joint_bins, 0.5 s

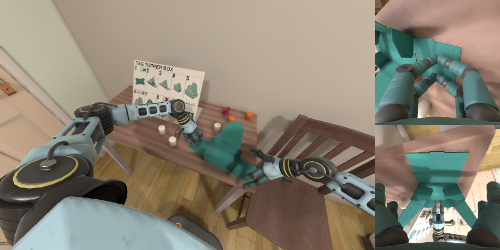R joints 76 57 -99 109 -77 40 46, 445 -88 46, 8 64 -76, -99 13 1, 112, tips 19 -87 119, 19 83 122, -19 79 123, -19 -79 124. L joints 60 53 -77 89 105 -64 -72, 479 166 16, -7 -56 -83, 10 82 -56, 0, tips 19 6 129, 19 -5 130, -19 -7 131, -19 4 130. Torso joints 670. Base. Head 27 48. Camera 123 36 568, 59 31 -74, 46 -89 0

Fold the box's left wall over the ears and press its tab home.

127 109 120 118 108 124 148 255 128 128 128 128 129 127 128 129 127 128 127 127 128 128 128 128 128 128 128 0 128 129 129 128 126 129 128 127 129 128 129 129 128 128 128 128 128 128
